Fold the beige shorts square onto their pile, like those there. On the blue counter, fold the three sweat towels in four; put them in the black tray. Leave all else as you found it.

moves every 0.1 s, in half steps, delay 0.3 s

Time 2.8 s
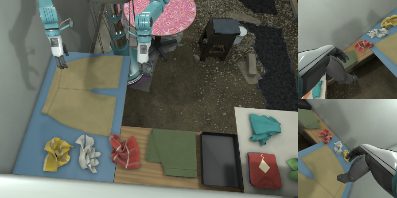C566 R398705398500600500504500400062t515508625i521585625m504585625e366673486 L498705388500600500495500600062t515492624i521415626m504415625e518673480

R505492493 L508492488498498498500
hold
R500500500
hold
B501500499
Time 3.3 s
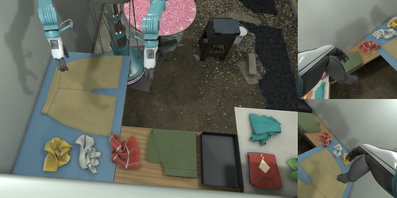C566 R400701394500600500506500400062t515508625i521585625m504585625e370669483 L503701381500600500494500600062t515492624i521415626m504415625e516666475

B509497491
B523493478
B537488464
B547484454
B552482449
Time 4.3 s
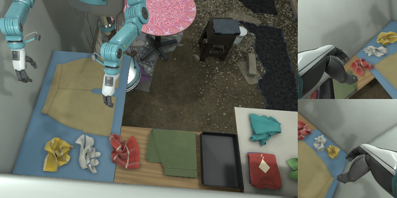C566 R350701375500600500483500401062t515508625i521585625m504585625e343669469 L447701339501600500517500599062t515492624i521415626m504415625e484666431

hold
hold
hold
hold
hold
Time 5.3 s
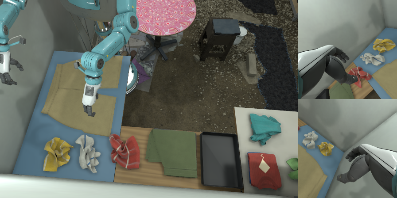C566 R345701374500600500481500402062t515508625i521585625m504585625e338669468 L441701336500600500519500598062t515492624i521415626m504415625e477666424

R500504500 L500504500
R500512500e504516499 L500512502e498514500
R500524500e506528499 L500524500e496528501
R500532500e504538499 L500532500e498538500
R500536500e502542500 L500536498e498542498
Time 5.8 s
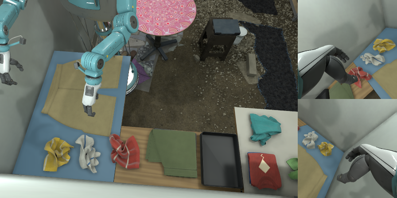C566 R344703374500600500481500402062t515508625i521585625m504585625e338670468 L441703336500600500519500598062t515492624i521415626m504415625e477667424

R500544500e504548499 L502544500e498546498
R502552500e504550499 L500552500e498550500
R502552500e504550499 L500554500e498550500
R500548500e502548500 L500548500e498548500
R498538500e500544498 L500538500e500544498
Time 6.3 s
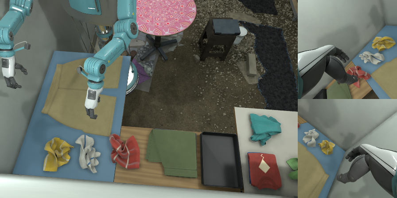C566 R345713374500600500481500402062t515508625i521585625m504585625e339681468 L441713336500600500519500598062t515492624i521415626m504415625e476679424

R500538500e500544498 L500538500e500544498
R500538500e499544496 L500538500e502544498
R500542500e500546498 L500542500e500546498
R500540500e500546498 L500540500e500546498
R500540500e499546496 L500540500e499546496
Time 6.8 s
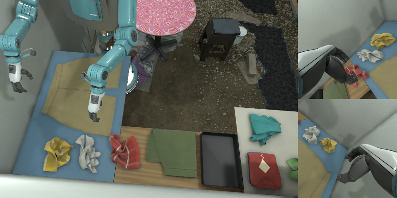C566 R345724374500600500481500402062t515508625i521585625m504585625e339693467 L441725336500600500519500598062t515492624i521415626m504415625e476691424

R500542500e499546496 L500542500e501546496
R500542500e500546498 L500544500e502546498
R500538500e499544496 L500538500e499544496
R500538500e499544496 L500536500e499544496
R500540500e499546496 L500538500e501544496
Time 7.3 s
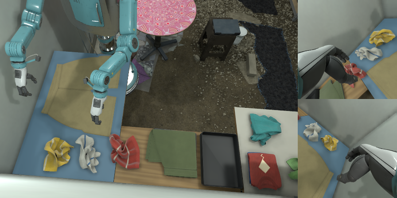C566 R345735374500600500481500402062t515508625i521585625m504585625e339706467 L441736336500600500519500598062t515492624i521415626m504415625e477703423

R500540500e499546496 L500540500e501546496
R500540500e499546496 L500540500e501546496
R500540500502500500500e499546496 L500540500e499546496
R500538500e497546495 L500540500502500500500e501546496
R500540500e497550497 L500542500e501550496
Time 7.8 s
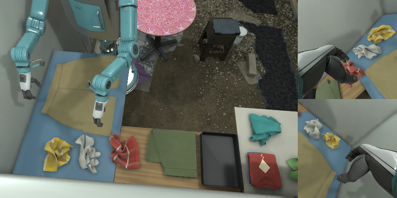C566 R345746374500600500481500402062t515508625i521585625m504585625e339718466 L441746336500600500519500598062t515492624i521415626m504415625e477715423

R500544500e497552497 L500542500e501552496
R500544500e497552497 L500544500e502554498
R500544500e497554497 L500544500e502554498
R498544500e497554497 L502544500e501554496
R500544500e499554496 L500544500e501554496
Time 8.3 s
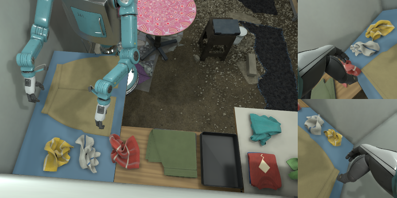C566 R345757374500600501481501402062t515508625i521585625m504585625e338731465 L441757336500600500519499598062t515492624i521415626m504415625e477729422

R500542500e499554496 L500542500e501552496
R500542500e499554496 L500542500e501552496
R500542500e497552497 L500542500e501552496
R500540500e497552495 L500540500e501552496
R500532500e498550492 L500532500e501550494
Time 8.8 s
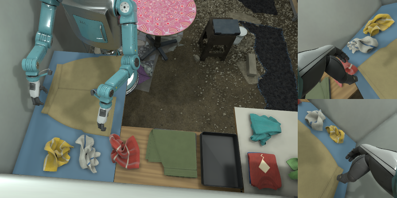C566 R344768374500600501481501402062t515508625i521585625m504585625e338745464 L441768336500600501519499598062t515492624i521415626m504415625e477743421

R500524500498500500500e498546492 L500524500e500544492
R500516500e501530496 L500514500498500500500e501530496
Re502514498 L500506500e500514500
hold
hold
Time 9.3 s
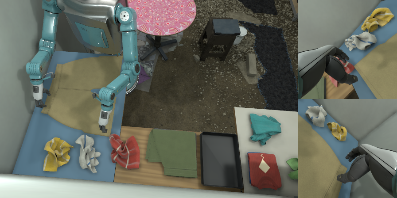C566 R344776374500600500481500402062t515508625i521585625m504585625e337757463 L441776336500600500519500598062t515492624i521415626m504415625e478755419

hold
R502502500
hold
hold
Re522508499
Re544514497
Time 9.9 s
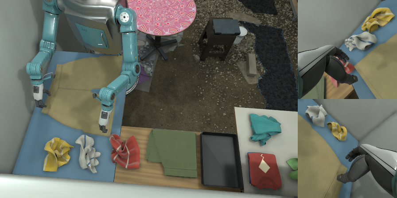C566 R345776374500600500481500402062t515508625i521585625m504585625e337757463 L441776336500600500519500598062t515492624i521415626m504415625e478755419

Re553514497
Re548510496
hold
hold
R498502498
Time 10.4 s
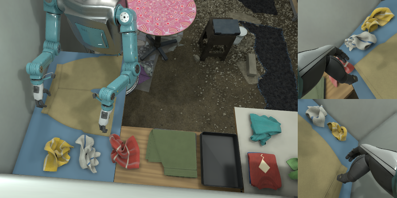C566 R345776374500600500481500402062t515508625i521585625m504585625e347760462 L441776336500600500519500598062t515492624i521415626m504415625e478755419

R493508495 L497510497
R486518493e486496501 L494520491502498500500
R479528486502500500500e473492500 L491532486
R472538482504502499500e465488497 L488540482502496500500
R472542482e464486495 L490548482504496499500
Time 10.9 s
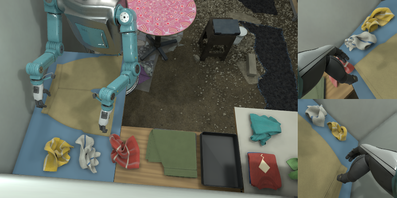C566 R344777373500600500481500402062t515508625i521585625m504585625e347760462 L441777335500600500519500598062t515492624i521415626m504415625e477755419

R474544483502500500500e469486496 L490548482504496499500
R479546486502500500500e473490500 L493546487502496502500
R484548491e478494501 L496548493
R493542495e484498503 L499542496500498500500
R496530499500500500500e489498504 L500528498
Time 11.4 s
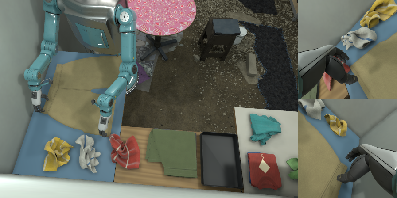C566 R337787369500600503480503402062t515508625i521585625m504585625e338756461 L438788331501600503516497599062t515492624i521415626m504415625e472753418

R500516500e494500501 L500514500
hold
R500500500
hold
hold
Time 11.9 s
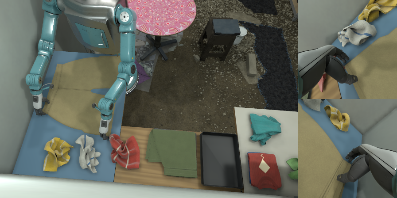C566 R335795368500600504480504402062t515508625i521585625m504585625e336756462 L438796330500600503515497599062t515492624i521415626m504415625e471755418

R500502500 L500502500
R500506500 L500504500
R500508500 L500506500
R500508500 L500508500
R500506500 L500508500
R500506500 L500508502
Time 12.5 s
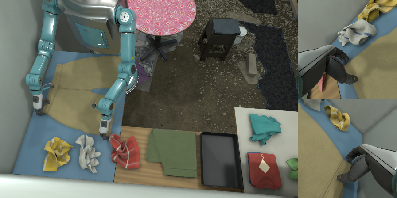C566 R335796368500600503480503402062t515508625i521585625m504585625e336756462 L438796330500600503515497599062t515492624i521415626m504415625e471755419

R500506500 L500506502
R500508500 L500506500
R500508500 L500508500
R500506502 L500508500
R500506502 L500506500
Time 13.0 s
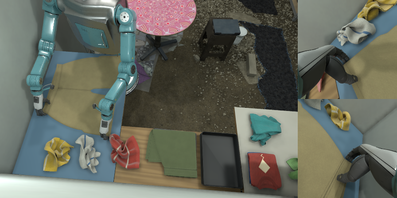C566 R335798368500600504480504402062t515508625i521585625m504585625e336756462 L438798331500600503515497599062t515492624i521415626m504415625e471755419

R500508500 L500506500
L500508500
hold
Lm500499500
hold
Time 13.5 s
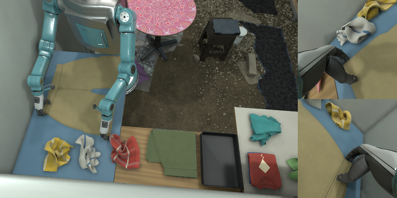C566 R335799368500600503480503402062t515508624i521585625m504585625e336757462 L438799330500600503515498599061t515492624i521415626m504416625e471755419

Lm500498500
R500504500 Li500498499
R500504500496500501500i500501500 L500508502500500500500
R500506502492500502500 L500508502496502499500
Li500499500
R500508500 Li500501501
L502508500m500501500
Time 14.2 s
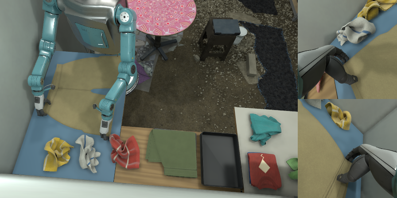C566 R335799368500600500480500402062t515508624i521586625m504585625e336758464 L438799330500600500515500599063t515492624i521414625m504414625e471756420

Rt499500500
hold
hold
Rt500501500 Lt501500501
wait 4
R500508502t500506500i500495500m500495500 L502510502t500492500i500505500m500503500
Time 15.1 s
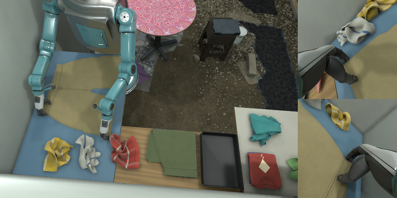C566 R335799368500600500480500402062t515508624i521586625m504585625e336758464 L438799330500600501516499599062t515492625i521415626m504415625e472756420

R501508504 L501510506t501481498i500512499m500507499
R501508506i500495500m500495500 L502510508t502470495i500519498m500510499
R501508506t500505500i500495500m500495500 L503510505t502469493i500519496m500512498
R501508506t500505500i500495500m500495500 L503508503t502474493i500518496m500513498
R500508508i500495500m500495500 L503506505t501483494i499514496m500513498
R500508508t500505500i500495500m500495500 L503504505t500489497i499510498m500511499
R502508508t500504500i500495500m500495500 L503504505t500491497i499510498m500508499
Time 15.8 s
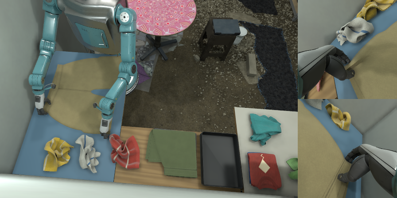C566 R336799370500600500480500402050t515513624i521578626m504578625e336759465 L438800332500600501516499599013t517461620i521437622m504429623e472757421

R501508506t500504500i500495500m500495500 L501506506t500489496i500511497m500507499
R500508508t500504501i500494500m500495500 L502508508t500488495i500513496m500506499
R500508508i500494500m500495500 L502510508t500487495i500513496m500506499
R502510508t500503501i500494500m500495500 L502510508t500486494i500514495m500506499
R502510508t500504500i500494500m500495500 L502510508t500485494i500515495
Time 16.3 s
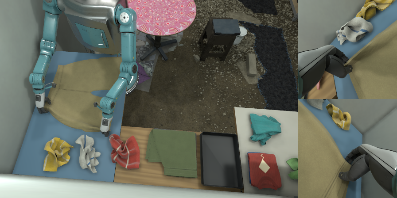C566 R336799371500600500480500402039t515518624i521572626m504571625e336760467 L438800333500600500516500599002t518457619i520441623m504440622e473759422

R500510508t500505500i500494500m500495500 L502510510m501506499
R500510508t501504500i500494500m500495500 L502512510t500484493i499516494
R500508508t501504500i500494500m500495500 L502512510t500483493i499517494m501507498
R501508506t500504500i500493500m500495500 L502512508
R501508506t500503501i500493500m500495500 L502512510
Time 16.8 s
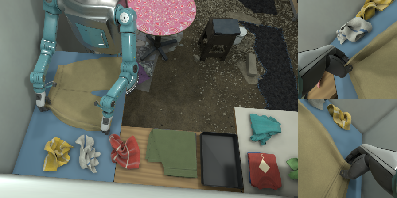C566 R336799373500600500480500402023t515525624i521563626m504564625e335762468 L438800335500600499515501599000t518457620i521441624m504443623e474760424

R502508508t500504500i500493499m500495499 L500512510t500482492i498518493m500507497
R502510508t500504500i500492499m500495500 L500512510
R501510506t500505500i500493499m500495500 L502512508m500508497
Ri500493498m500495500 L501510506t500481492
R498508502t500504500i500496499m500494499
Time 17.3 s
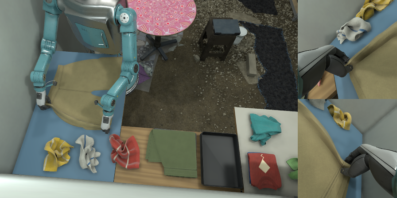C566 R337799375500600500480500402008t515532624i521554626m504557625e335763470 L439800336500600499515501599000t519457621i522442625m505443624e475761425

Rt501500500m500493499 Lt500480491
Rm500493499 L500512502i498519493
Rt501508498i499492497m500497498 Li498519492m500508496
Rt502520494i498486494m500494496
Rt503530488i497479491m501491494 Li497519492m500509496
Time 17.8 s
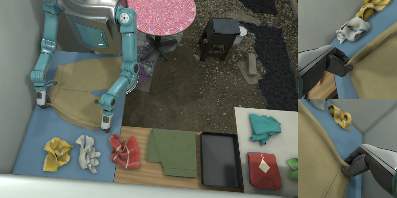C566 R337799375500600499480499402005t515533625i522553626m504552627e335763470 L439799337500600500515500599000t519457621i522441625m505443624e475761425

Rt504533486i497478490m501489494
hold
Rt504533486i497479490
Rm501488494 L501510504
R500506502m501488493 L501508504t500479491i499520492
R500502502500500500500i497479489e489498504 L503502503500500500500
R500496502498500500500t504534485m501487493e483496506 L501494506t500479490
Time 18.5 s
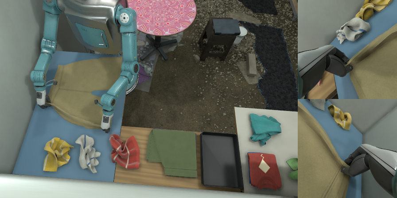C566 R337799375500600499480499402002t515533625i521550625m504552626e335763470 L439799337500600500515500599000t518458622i521442625m504444624e475762425

R498490502e483496506 L501486506498498500500t500478490m500509496
R488484503496502501500t504533486i497478489e485496505 L499478504i498521491
R494502499500500500500 L494502499500500500500
Lm501509496
hold
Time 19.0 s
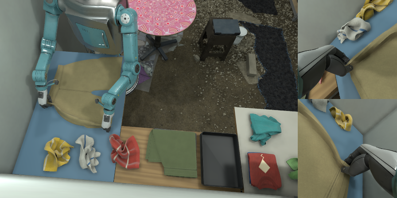C566 R340798375500600499481499402002t515534625i521550626m501552626e333763471 L440797338499600499515501599000t518458622i521442626m504444625e477762426

Lt502477489m501509496
R488502501
R496502499500500500500
Re508504500
hold
Re516508501
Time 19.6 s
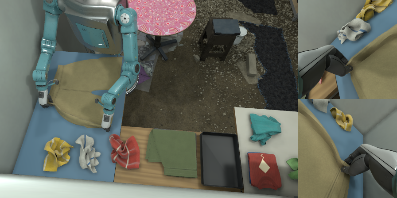C566 R340798376500600499481499402002t515534625i521551626m501552626e334763471 L439798338499600499515501599000t517458622i516442625m504445625e476762426

hold
hold
hold
hold
R500500500
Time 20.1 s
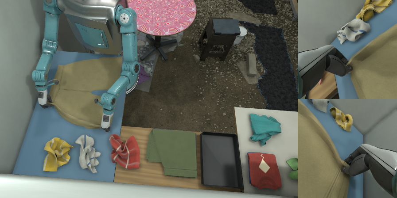C566 R339798375500600499481499402002t515534625i521551626m501552626e336764471 L439798338499600499515501599000t517458622i516442625m504445625e476762426

R498500498 L498500500 B499501500
R493500497 L493500497 B498502500
R489500496 L487500497 B497504500
R483500496 L483500496 B495507500
R480500492 L480500494 B494509500
R478500492 L478500492 B493510500
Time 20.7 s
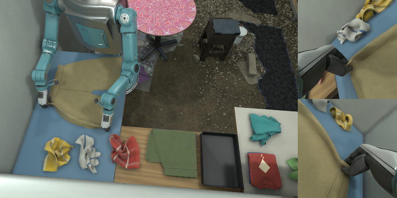C566 R339798375500600499481500402002t515534625i521551626m501552626e337763471 L439798338499600499515501599000t517458622i516442625m504445625e476762426

R474500491 L474500491 B492511500
R471500490 L471500490 B492511500
R471500490 L471500490 B491512500
R469502490 L469500488 B491512500
R471500490 L472500492 B491512499
